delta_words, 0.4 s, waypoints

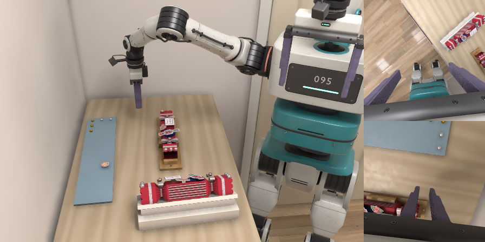R -178 755 1271, 1 100 0, -10 0 99, 26. L 303 397 748, 0 100 0, -91 0 42, 128. Base. Camera 856, 0 55 83, 100 0 0

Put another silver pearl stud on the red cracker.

R left 160 down 45 away 12 ccw 1 tipleft 1 L right 1
